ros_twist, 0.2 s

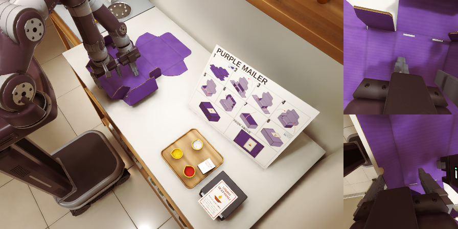R 358 -34 62, 2 0 -100, 100 -1 2, 94. L 489 -40 19, 2 -36 -93, -100 1 -2, 0. Base. Camera 167 -734 917, 30 39 -87, 78 -62 -1

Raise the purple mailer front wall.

right_twist: {linear: {x: 0.033, y: -0.002, z: 0.022}, angular: {x: -0.01, y: 0.02, z: 0.01}}
right_gripper: {position: 0.094}
left_twist: {linear: {x: 0.000, y: 0.000, z: 0.000}, angular: {x: 0.00, y: 0.00, z: 0.00}}
left_gripper: {position: 0.000}
cmd_vel: {linear: {x: 0.000, y: 0.000}, angular: {z: 0.00}}
